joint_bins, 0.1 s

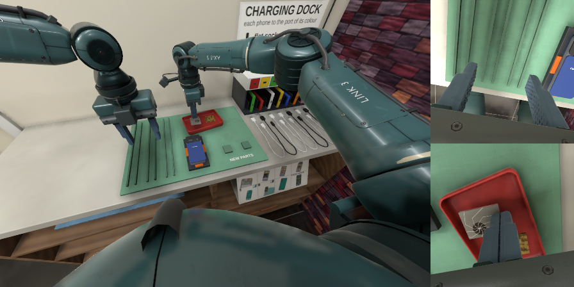R joints 102 8 -111 55 -69 81 -47, 583 -61 53, 0 0 -100, 100 1 0, 0. L joints 125 27 -117 104 119 -74 66, 424 94 119, 0 -1 -100, 0 -100 1, 59. Torso joints 248. Base. Head -15 47. Camera 106 -21 395, 65 -18 -74, -26 -97 0

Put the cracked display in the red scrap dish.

127 128 128 128 127 126 128 0 128 128 128 128 128 128 128 137 128 128 128 128 128 128
